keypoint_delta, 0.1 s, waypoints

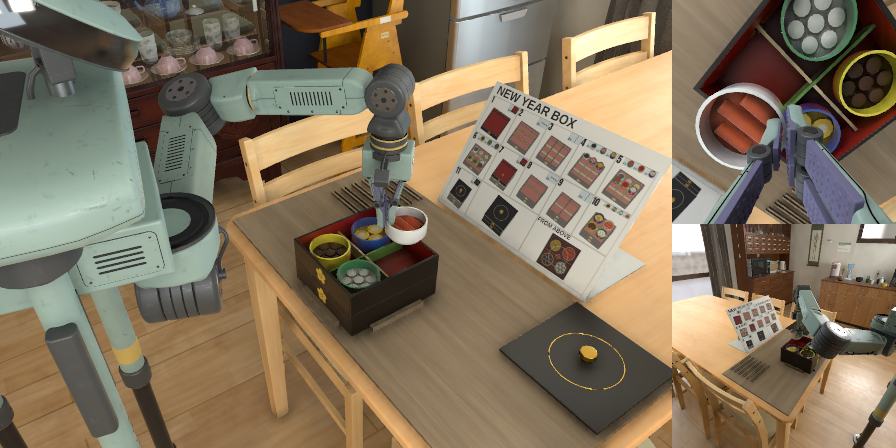R 73 644 882, 0 100 1, -98 0 22, 3. Base. Camera 1523, -2 60 80, 100 3 0

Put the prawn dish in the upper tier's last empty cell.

R488505477496499498505499496
